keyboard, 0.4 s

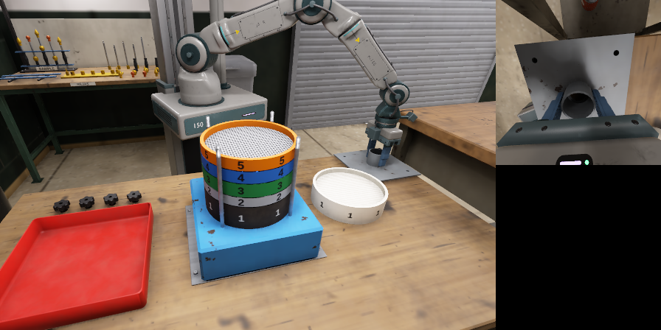R 441 431 802, 0 100 -1, 25 -1 -97, 54. Base. Camera 461, 0 50 87, 100 -1 0

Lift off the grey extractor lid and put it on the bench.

> f5 x10
